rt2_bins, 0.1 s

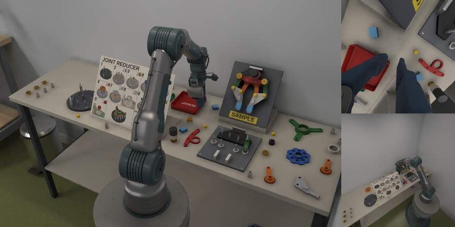R 577 179 940, 2 -6 -100, -89 -45 1, 27. Base. Camera -535 -681 1911, 59 56 -59, 66 -75 -5

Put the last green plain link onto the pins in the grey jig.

0 133 145 128 129 128 153 179 128 128 128
